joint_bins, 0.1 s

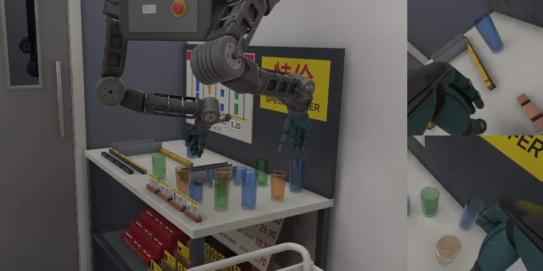R joints -58 2 17 138 32 -54 -10, 195 -284 189, -13 20 -97, 99 -2 -14, 96, tips 15 -12 123, 21 106 124, 4 106 125, -13 107 122. L joints -12 11 -46 99 -39 -98 110, 300 136 88, 4 6 -100, -44 -90 -7, 15, tips 15 -31 124, 24 -62 125, 7 -62 125, -10 -40 66. Torso joints 644. Base. Camera -1128 -829 519, 82 54 -20, 55 -83 1

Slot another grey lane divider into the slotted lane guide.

128 128 128 128 128 128 128 255 128 128 128 128 128 128 128 128 128 128 128 128 128 123 126 122 125 128 131 39 128 128 128 128 128 128 128 128 128 128 128 128 128 128 128 128
